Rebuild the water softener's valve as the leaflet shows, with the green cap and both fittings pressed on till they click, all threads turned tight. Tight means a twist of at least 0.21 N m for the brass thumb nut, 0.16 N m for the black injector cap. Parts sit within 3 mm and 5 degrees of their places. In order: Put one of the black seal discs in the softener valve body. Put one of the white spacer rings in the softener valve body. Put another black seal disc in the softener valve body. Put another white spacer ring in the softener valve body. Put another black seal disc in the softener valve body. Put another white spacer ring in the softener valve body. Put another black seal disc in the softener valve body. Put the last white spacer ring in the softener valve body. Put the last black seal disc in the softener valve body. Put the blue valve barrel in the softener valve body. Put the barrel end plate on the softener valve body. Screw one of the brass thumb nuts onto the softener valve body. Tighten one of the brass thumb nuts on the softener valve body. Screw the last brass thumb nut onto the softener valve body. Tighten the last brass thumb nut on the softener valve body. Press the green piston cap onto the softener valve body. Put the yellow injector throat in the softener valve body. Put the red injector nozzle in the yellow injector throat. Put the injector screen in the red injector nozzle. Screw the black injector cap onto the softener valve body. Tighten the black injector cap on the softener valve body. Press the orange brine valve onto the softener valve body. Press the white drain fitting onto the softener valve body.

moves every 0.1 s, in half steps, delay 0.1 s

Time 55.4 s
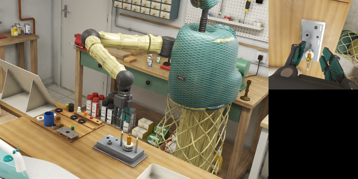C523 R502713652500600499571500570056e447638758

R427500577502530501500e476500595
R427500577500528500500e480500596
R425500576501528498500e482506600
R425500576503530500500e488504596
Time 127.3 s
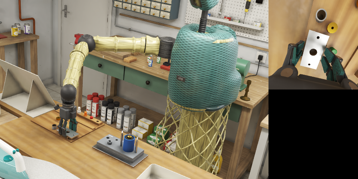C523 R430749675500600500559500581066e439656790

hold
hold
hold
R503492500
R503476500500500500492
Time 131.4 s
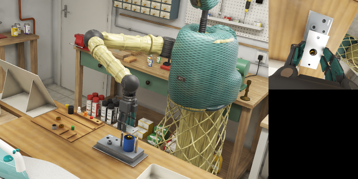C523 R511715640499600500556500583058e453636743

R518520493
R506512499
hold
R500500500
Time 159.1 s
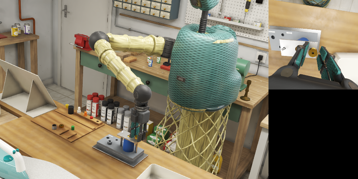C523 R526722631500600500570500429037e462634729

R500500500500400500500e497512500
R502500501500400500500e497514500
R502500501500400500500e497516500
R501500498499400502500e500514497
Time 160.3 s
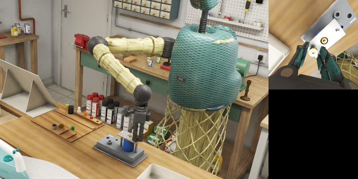C523 R526722631500600500497500600037e461642730

R500502500500400500500e500512497
R501500498500398500500e499504502
R502502501500400500500e500508500
R500498500500400500500e498506503
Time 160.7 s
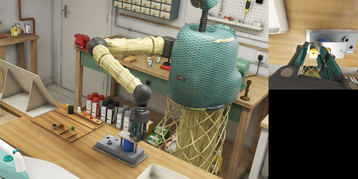C523 R526722631500600500429500570037e460643730

R500498500500398500500e498504503
R502500501500398500500e499506502
R503500500500400500500e499506502
R500500500500406500500e499506502
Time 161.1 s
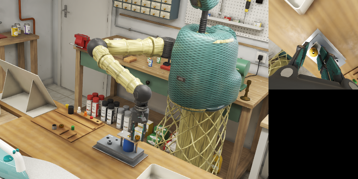C523 R526722631500600500400500501037e460645730

R500500500500442500500
R500500500500480500500
hold
R500500500500500500477
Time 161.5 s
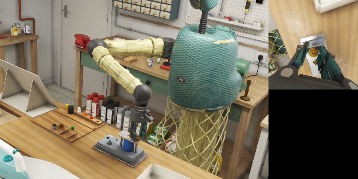C523 R526722631500600500410500457037e460645730

hold
hold
hold
hold
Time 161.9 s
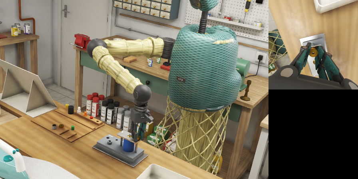C523 R526722631500600500410500457023e460645730

hold
R503500500500544500500e502496497
R503500500500588500500e504494495
R503500500500602500500e502494497
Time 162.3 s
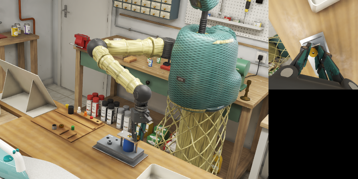C523 R526722631500600500402500479023e460645730

R503500500500602500500e502494497
R503500500500604500500e504494495
R503500500500602500500
R503500500500602500500e503488500
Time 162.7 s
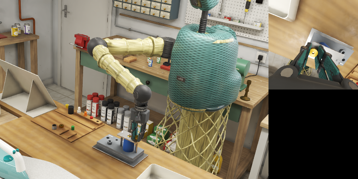C523 R526722631500600500411500545023e460643730

R503498500500602500500e503492500
R503498500500604500500e501496498
R503498500500604500500
R503498500500604500500e504490495
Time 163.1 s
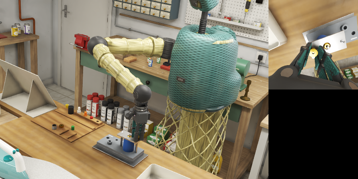C523 R526722631500600500477500597023e461641730

R503498500500602500500
R503498500500602500500e502488501
R503498500500602500500e502492501
R503498500500604500500e502490501
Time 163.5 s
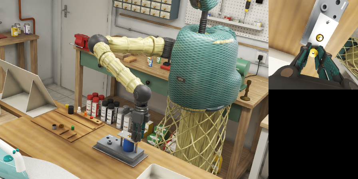C523 R526722631500600500552500585023e461638729

R503498500500602500500e504486498
R503498500500602500500e504490495
R503498500499602502500e504490495
R503498500499602502500
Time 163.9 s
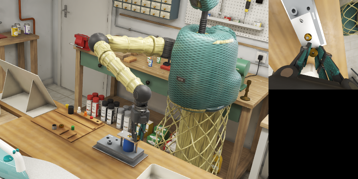C523 R526722631500600500597500524023e462636729

R503498500500602500500e506482499
R503498500500604500500e504490498
R503498500500604500500
R503498500500602500500e505484496
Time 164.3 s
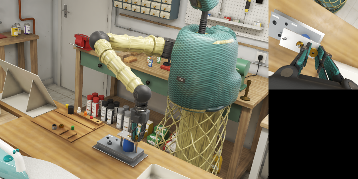C523 R526722631500600500586500449023e463633729

R503498500500602500500
R503498500500602500500e507482498
R503498500499602502500e507482498
R503498500499602502500e507482498
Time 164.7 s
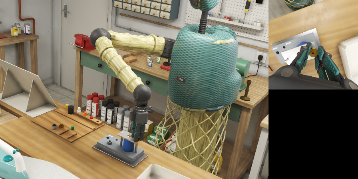C523 R526722631500600500525500403023e464629728

R503498500500602500500e507480498
R503498500500604500500e508480496
R503498500500596500500
R503498500500558500500e506486499
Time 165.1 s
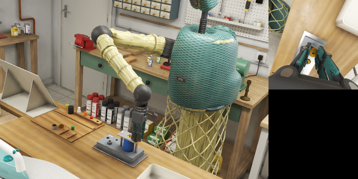C523 R526722631500600500458500409023e466625727

R503498500500522500500
hold
hold
R503498500500498500514
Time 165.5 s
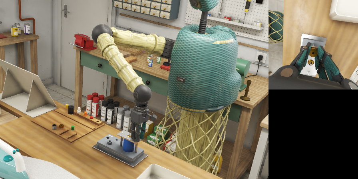C523 R526722631500600500435500424023e467623727

hold
R500498500
hold
R500500500500498500500
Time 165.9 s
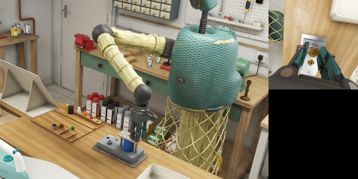C523 R526722631500600500436500423037e467623727

R500500500500488500500
R500500500500474500500e496508502
R500500500500442500500e492516504
R500502500500412500500e490522503
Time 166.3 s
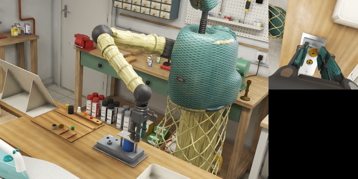C523 R526722631500600500448500414037e466624727

R500500500500400500500e492518504
R502500501500398500500e492520504
R502500501500396500500e492522504
R500500500500396500500e493520502
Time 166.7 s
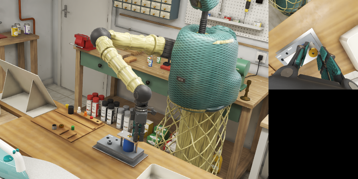C523 R526722631500600500521500402037e464628728

R500500500500398500500e494520501
R501500498500398500500
R501500498500398500500e497514500
R502500501500398500500e496516502
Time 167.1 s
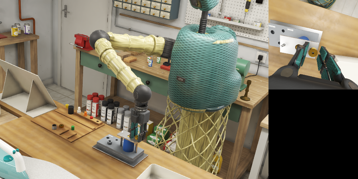C523 R526722631500600500584500445037e463632729

R500500503500398500500e495516504
R500498500500398500500e495514504
R501500498500396500500e496514502
R500500500502398501500e496512502
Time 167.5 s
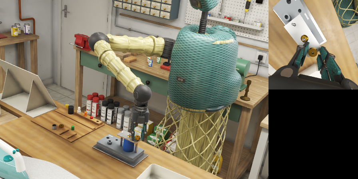C523 R526722631500600500598500520037e462635729

R500500500502398501500e497512500
R501500498500398500500e496514502
R500500500500398500500e497516500
R500500500500396500500
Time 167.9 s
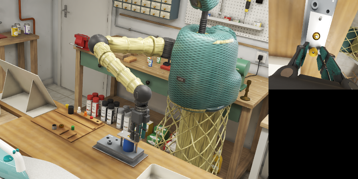C523 R526722631500600500563500577037e462638729

R502500501500398500500e498506503
R503500500500398500500e497516500
R500500500500396500500
R500500500500398500500e498506503
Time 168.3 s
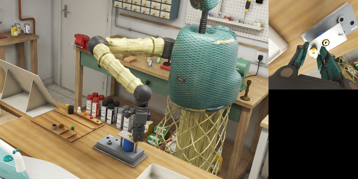C523 R526722631500600500481500598037e461641730

R502500501500398500500e496512505
R503500500500398500500e498516499
R500498500500398500500
R500500500500396500500e498506503
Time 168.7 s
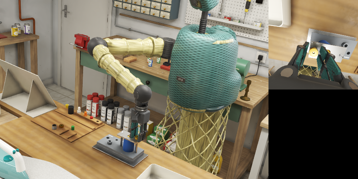C523 R526722631500600500418500557037e461643730

R500500500500396500500e498510503
R500500500500398500500e499510502
R501498498500398500500e500510497
R503500500502424501500
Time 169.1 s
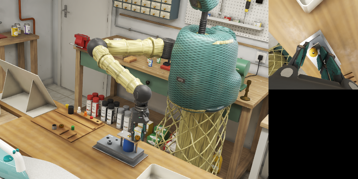C523 R526722631500600500402500482037e460644730

R500500500500466500500
hold
R500498500500500500477
hold
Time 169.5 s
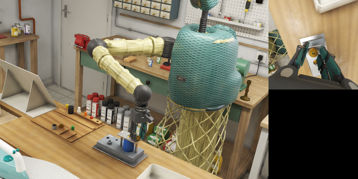C523 R526722631500600500409500458037e460645730

hold
R503500500
hold
hold
R503500500500544500500e500498500
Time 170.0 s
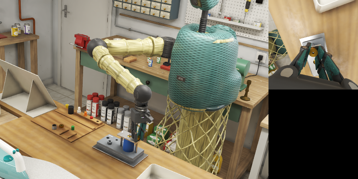C523 R526722631500600500409500458024e460645730

R503500500500588500500e501498498
R503500500500602500500
R503500500500604500500e502494497
R503500500500602500500
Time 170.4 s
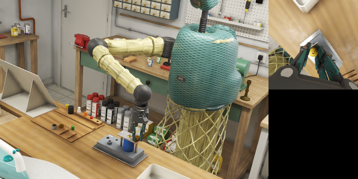C523 R526722631500600500400500508024e460643730

R503500500498602499500e501496498
R503500500499604502500e501500498
R503500500500604500500
R503500500500602500500e502488501
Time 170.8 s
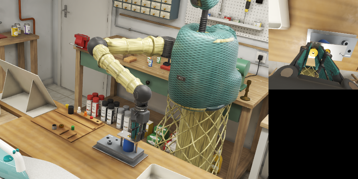C523 R526722631500600500428500569024e461643730

R503500500500602500500e501496498
R503500500500602500500
R503500500500602500500e502492497
R503500500500602500500
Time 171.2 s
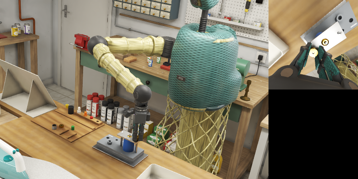C523 R526722631500600500507500600023e461640729

R503500500500602500500e502490501
R503500500499604502500e500492503
R503500500499602502500e500492503
R503500500500602500500e502492497
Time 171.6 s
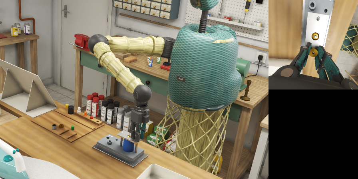C523 R526722631500600500568500573023e462638729

R503500500500602500500
R503500500500602500500e503484500
R503500500499602502500e502492501
R503500500499602502500e500490503
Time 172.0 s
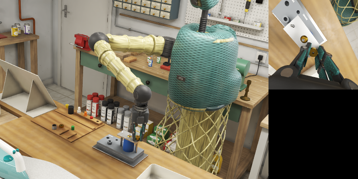C523 R526722631500600500600500504023e462635729

R503500500500604500500e503486500
R503500500500602500500e504486498
R503498500500602500500e504486498
R503498500500604500500e504486498
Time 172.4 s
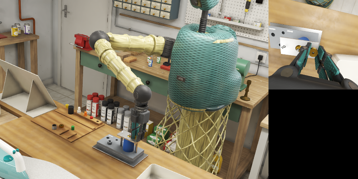C523 R526722631500600500574500433023e463633728

R503498500500604500500
R503498500500602500500e507480498
R503498500499602502500e504488498
R503498500499602502500
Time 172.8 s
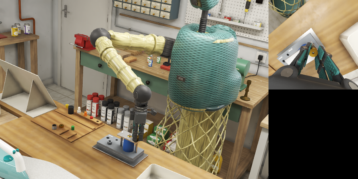C523 R526722631500600500496500400023e464629728

R503498500500596500500e507480498
R503498500500560500500
hold
hold
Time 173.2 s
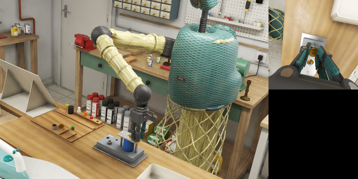C523 R526722631500600500437500422023e465626727

hold
R503498500500500500514
hold
hold
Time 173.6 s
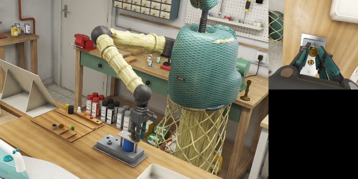C523 R526722631500600500436500423033e466625727

hold
R499500502500494500500
R500502500500482500500
R500502500500458500500e495510504
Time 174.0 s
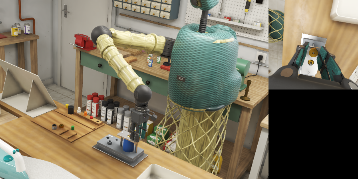C523 R526722631500600500438500421037e466625727

R500500500500428500500e492520504
R500500500500406500500e491520506
R500500500500400500500e493520502
R501500498500400500500
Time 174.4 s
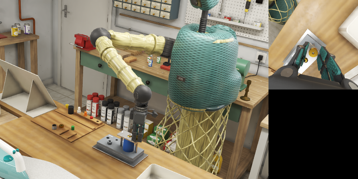C523 R526723631500600500491500400037e464629728

R501500498500400500500e496514502
R502500501500400500500e493522502
R500500503500400500500
R500500500500400500500e496512502
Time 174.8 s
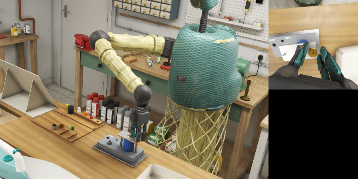C523 R526722631500600500562500422037e463632728

R500500500502400501500e496518502
R500500500502400501500e496516502
R500498500500400500500e497514500
R500500500500400500500
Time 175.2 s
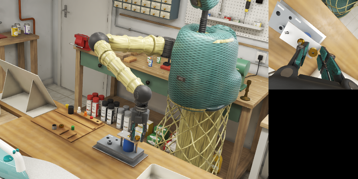C523 R526722631500600500599500486037e462635729

R500502500500400500500e498514499
R501500498500400500500e496516502
R500500500500400500500e498516499
R502498501500400500500
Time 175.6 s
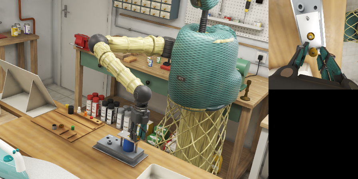C523 R526723631500600500586500550037e461638729

R502500501500400500500e498506503
R503500500500400500500e498516499
R500500500502400501500
R500500500500400500500e499506502
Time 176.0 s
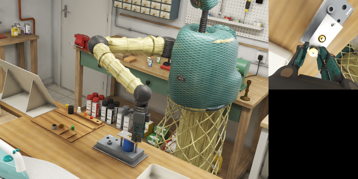C523 R526722631500600500519500598037e461640730

R503500500500400500500e496512505
R500500500500400500500e498514499
R498498499500400500500e498510499
R500500500500400500500e498506503
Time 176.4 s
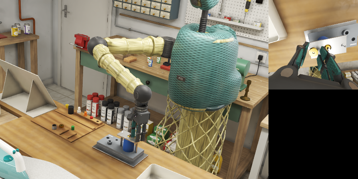C523 R526722631500600500446500584037e461642730

R502502501500400500500e500508500
R502498501500400500500e500504500
R500498500500412500500e499504502
R501500498500450500500
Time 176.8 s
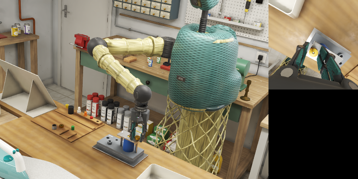C523 R526722631500600500403500524037e460643730

hold
hold
R502500501500500500477
hold
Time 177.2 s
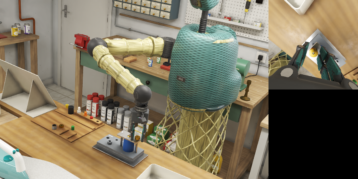C523 R526723631500600500401500510037e460644730

hold
hold
hold
hold
R503500500500542500500e500498500
